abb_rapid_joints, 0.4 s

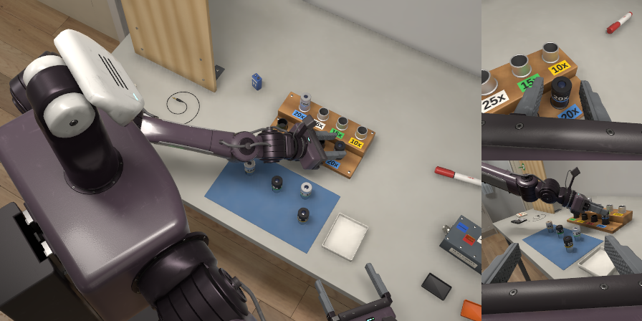R joints 17 60 -68 73 -2 67 -140, 399 -228 909, 26 96 -7, 96 -27 -11, 110. L joints 18 14 -47 63 12 -14 -149, 630 64 832, 83 -24 -50, -27 -96 0, 47. Torso joints 865. Base. Camera 2 -448 2189, 26 40 -88, 81 -58 -2
T_ROB_R: MoveAbsJ [16.7,60.3,-67.6,73.3,-2.3,66.6,-140.5], vmax, fine, tool0;
T_ROB_R: g_MoveTo 110.0;
T_ROB_L: MoveAbsJ [17.8,13.7,-47.2,62.6,11.8,-14.0,-149.0], vmax, fine, tool0;
T_ROB_L: g_MoveTo 46.6;
Set_torso [864.6];
Set_base [0.0,0.0,0.0];

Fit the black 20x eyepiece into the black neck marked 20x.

T_ROB_R: MoveAbsJ [16.7,60.2,-67.6,73.3,-2.3,66.7,-140.4], vmax, fine, tool0;
T_ROB_L: MoveAbsJ [8.7,23.6,-45.6,86.2,13.7,-24.1,-150.7], vmax, fine, tool0;
T_ROB_L: g_MoveTo 69.6;
Set_base [0.1,-0.1,0.0];
